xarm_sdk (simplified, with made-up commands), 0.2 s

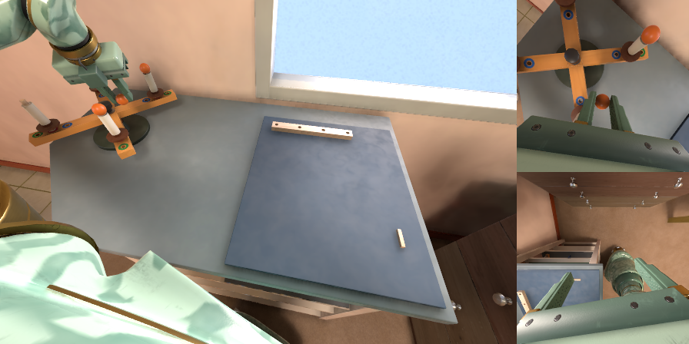R 390 -362 257, 0 1 -100, -84 -54 0, 110. L 392 552 158, 25 23 -94, 71 -71 2, 25. Base. Head 30 52. Camera 171 38 433, 53 31 -79, 50 -87 0
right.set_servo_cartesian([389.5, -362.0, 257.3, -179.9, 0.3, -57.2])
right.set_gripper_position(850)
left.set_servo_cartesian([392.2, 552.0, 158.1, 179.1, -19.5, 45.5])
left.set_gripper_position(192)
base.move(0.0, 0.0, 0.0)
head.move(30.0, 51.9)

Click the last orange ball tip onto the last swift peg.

right.set_servo_cartesian([389.6, -362.1, 257.3, -179.9, 0.2, -57.2])
left.set_servo_cartesian([353.8, 593.8, 169.6, 179.0, -19.4, 52.0])
left.set_gripper_position(100)
base.move(0.0, 0.1, 0.0)
